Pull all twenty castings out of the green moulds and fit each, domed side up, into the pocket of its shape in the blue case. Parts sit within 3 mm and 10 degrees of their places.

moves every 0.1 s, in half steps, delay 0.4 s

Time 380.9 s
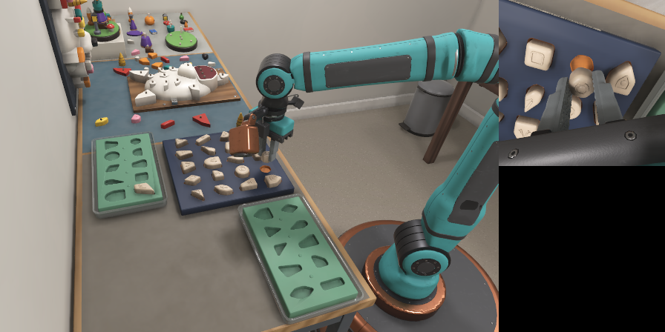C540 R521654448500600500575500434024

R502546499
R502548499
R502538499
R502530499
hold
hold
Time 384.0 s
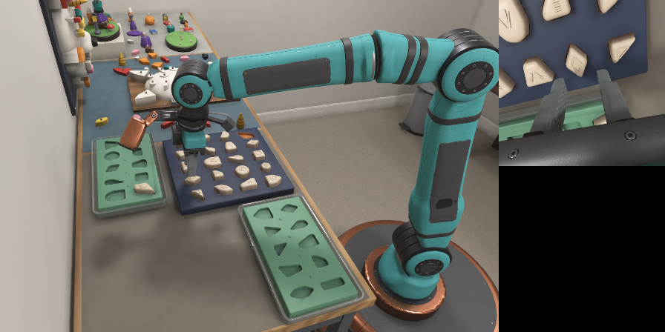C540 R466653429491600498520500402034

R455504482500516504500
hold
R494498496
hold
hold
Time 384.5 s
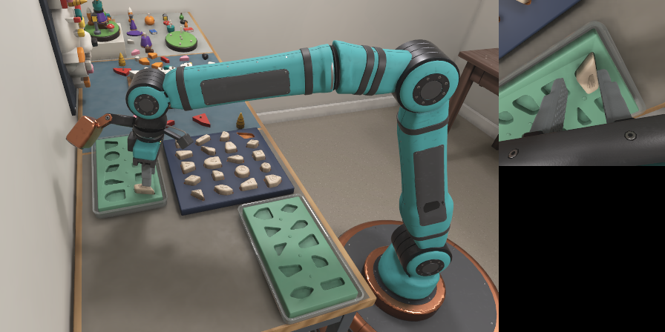C540 R446654421487599501496500400034

hold
R502514499
R502530499
R502540499
R502538499
R504524498
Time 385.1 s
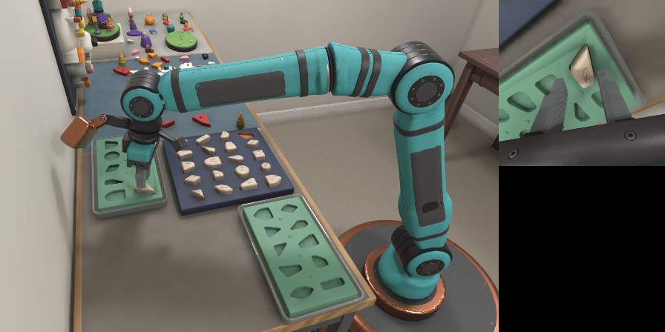C540 R445655421486599501496500400034

hold
hold
R502498499500500500466
R502498499
hold
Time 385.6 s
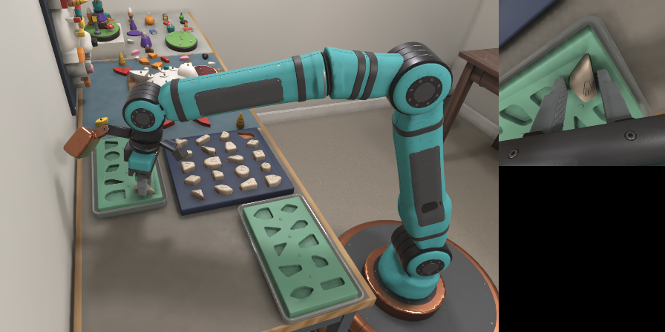C540 R444661421486599501496500400034

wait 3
R502490499
R502478499
R502458499
R504440500500504500500
R515438512500524500500
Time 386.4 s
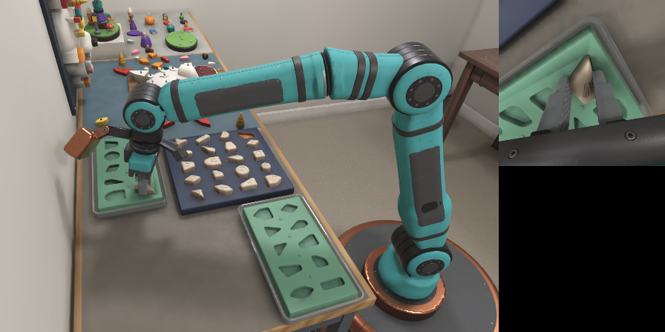C540 R444661421486599501496500400025

R530446528500550500500
R551462553500582500500
R569474570501604502500
R583486586501620502500
R590494594502626499500
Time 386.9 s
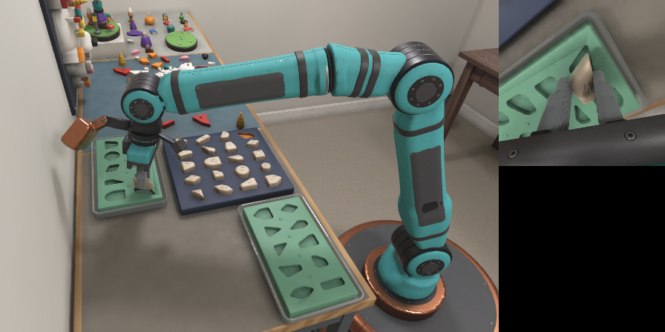C540 R445653422487599501490500400025

R594496598502630499500
R596498602501630497500
R598498601502630499500
R598498601502630499500
R598498601501630497500
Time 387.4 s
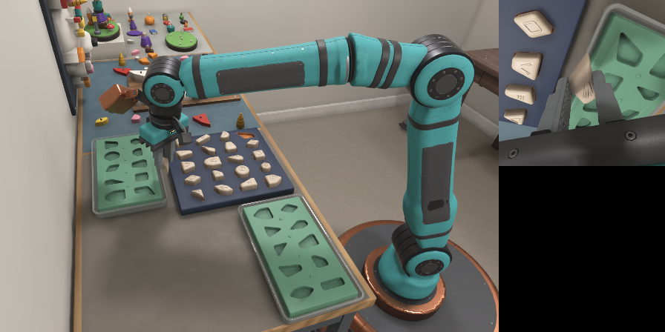C540 R459650436490599509427499432025

R598498601501630497500
R598498601501630497500
R598498601501630497500
R598498601501630497500
R595502600501630497500
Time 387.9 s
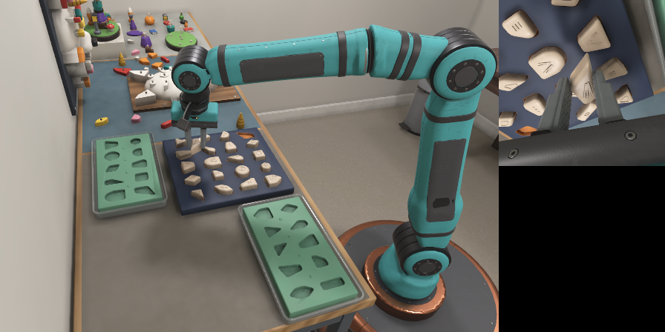C540 R477650456501599513401499514025

R591504595501626497500
R583508586501618497500
R568514569499600498500
R551516553500576500500
R533514530500546500500
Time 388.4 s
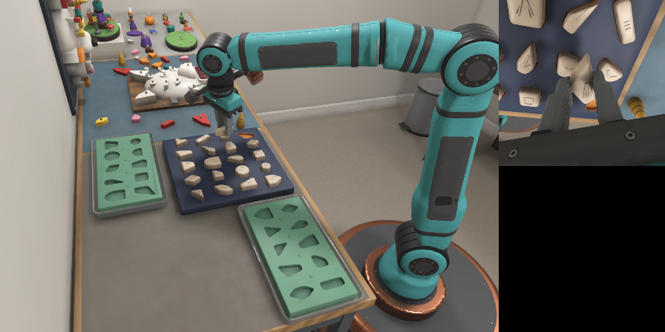C540 R496650475511599507447500585025

hold
R507500505500508500500
R503498501
hold
hold
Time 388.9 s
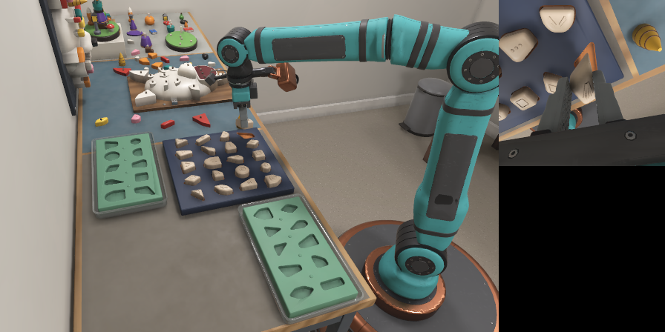C540 R507653487514599500502500600025

R504514498
R504532498
R505546497
R504548498
R504538498
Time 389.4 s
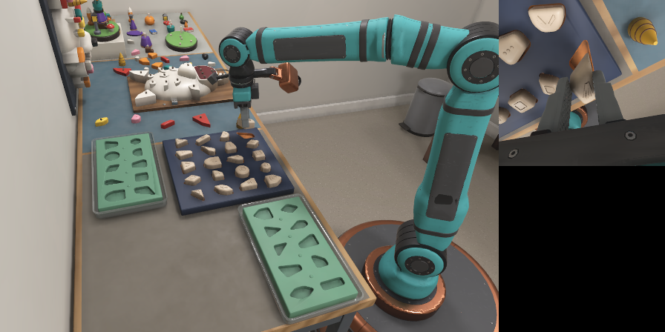C540 R507653487514599499504500600025

R504528498
R502516499
hold
hold
hold
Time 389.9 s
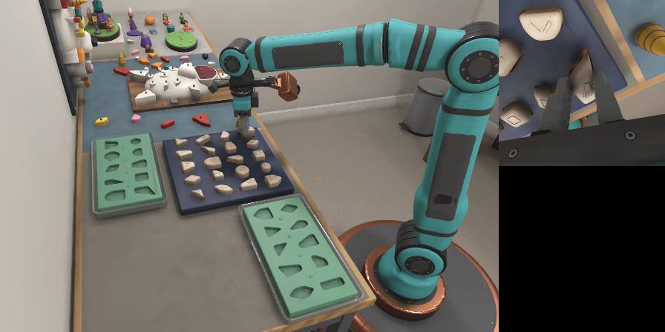C540 R507662487514599499504500600025

R502498499500500500510
hold
hold
hold
R504494498
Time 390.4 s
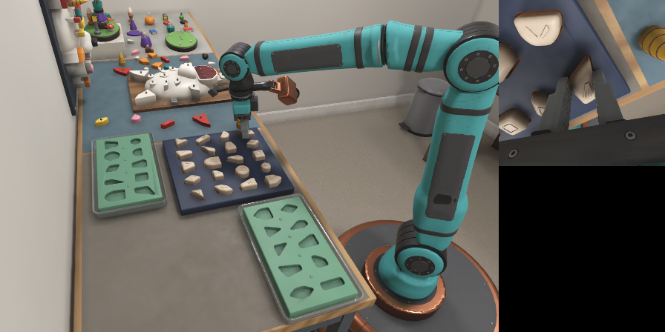C540 R507663487514599499504500600025

R504474498
R504446498
R502408499
R502380499500500500514
R502368499
R502370499500500500518
R502392499
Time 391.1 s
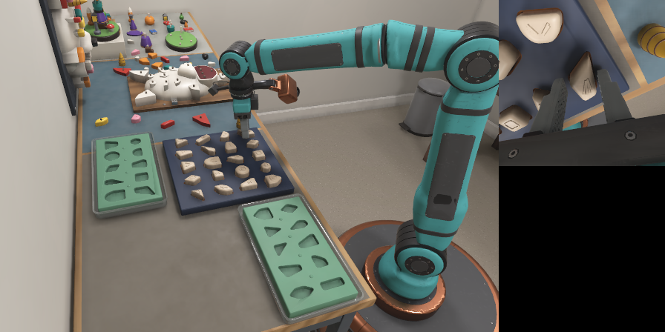C540 R507659487514599499504500600035

R502420499
R502452499
hold
hold
hold
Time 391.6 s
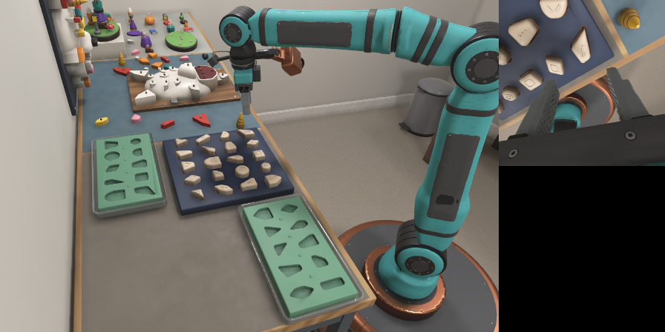C540 R507636487514599499504500600054

hold
hold
hold
hold
hold
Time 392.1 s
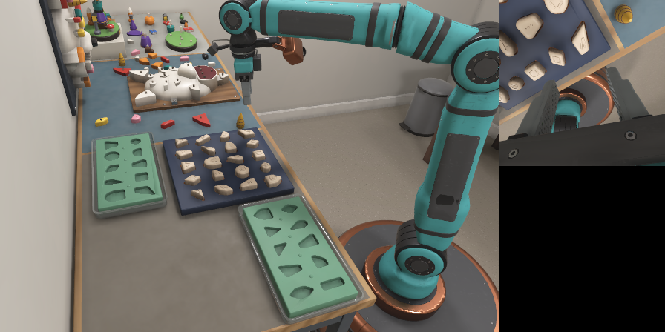C540 R507632487514599499504500600054

hold
hold
hold
hold
hold
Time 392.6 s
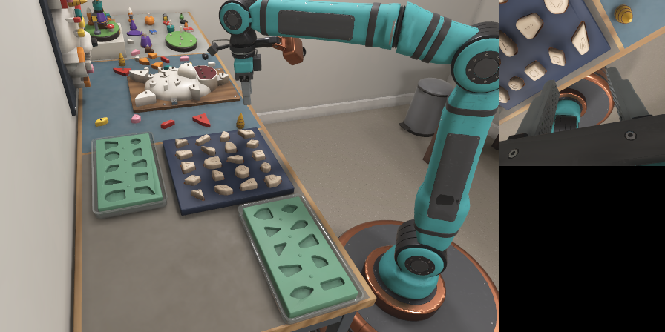C540 R507632487514599499504500600054

hold
hold
hold
hold
hold
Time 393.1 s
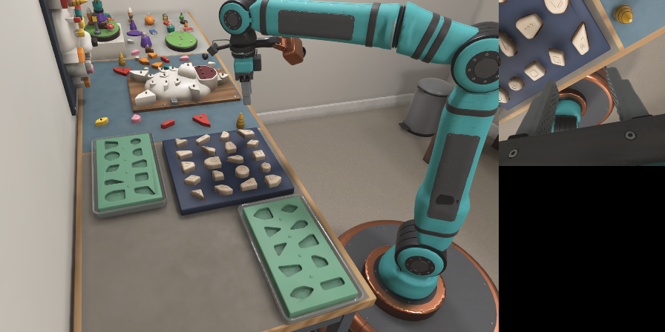C540 R507632487514599499504500600054

done
